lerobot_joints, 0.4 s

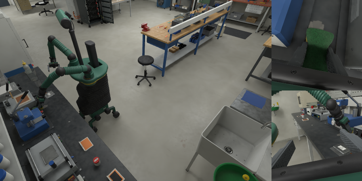R joints 65 41 5 126 48 91 5, 317 -246 193, 34 93 -9, 93 -33 12, 110. L joints 10 60 35 86 85 -30 84, 697 86 23, 58 1 -82, 1 -100 0, 44. Torso joints 659. Base. Camera 635 1687 1328, -49 -54 -68, -73 68 -1
{"right_j1.pos": 65.5, "right_j2.pos": 41.0, "right_j3.pos": 5.5, "right_j4.pos": 126.1, "right_j5.pos": 48.0, "right_j6.pos": 91.0, "right_j7.pos": 4.8, "right_grip.pos": 100, "left_j1.pos": 10.5, "left_j2.pos": 60.4, "left_j3.pos": 35.4, "left_j4.pos": 86.4, "left_j5.pos": 85.3, "left_j6.pos": -29.6, "left_j7.pos": 83.9, "left_grip.pos": 40, "t1.pos": 659.2, "forward.pos": 0.0, "left.pos": 0.0, "turn_left.pos": 0.0}

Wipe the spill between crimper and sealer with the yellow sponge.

{"right_j1.pos": 65.5, "right_j2.pos": 40.9, "right_j3.pos": 5.5, "right_j4.pos": 126.1, "right_j5.pos": 48.1, "right_j6.pos": 91.0, "right_j7.pos": 4.8, "right_grip.pos": 100, "left_j1.pos": 11.8, "left_j2.pos": 54.1, "left_j3.pos": 34.8, "left_j4.pos": 101.2, "left_j5.pos": 73.2, "left_j6.pos": -29.9, "left_j7.pos": 101.3, "left_grip.pos": 38, "t1.pos": 659.1, "forward.pos": 0.1, "left.pos": -0.1, "turn_left.pos": 0.0}
